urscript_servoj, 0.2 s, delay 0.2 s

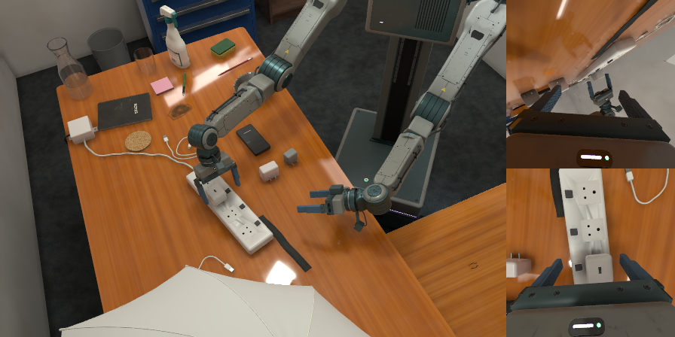R joints 56 19 40 27 -89 -72, 800 -416 76, 21 24 -95, 84 -53 5, 110. L joints 46 -16 41 60 -70 61, 754 -143 89, 14 -94 -32, 85 -5 53, 110. Torso joints 708. Camera 1492 95 1282, -53 -30 -79, -38 92 -9
servoj([0.9859, 0.3257, 0.6938, 0.4662, -1.5495, -1.2501]) # right
rq_move(1) # right
servoj([0.8068, -0.2729, 0.7145, 1.0501, -1.2217, 1.0614]) # left
rq_move(0) # left
set_torso([0.708])

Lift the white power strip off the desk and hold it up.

servoj([0.9983, 0.3002, 0.5835, 0.4476, -1.4575, -1.3020]) # right
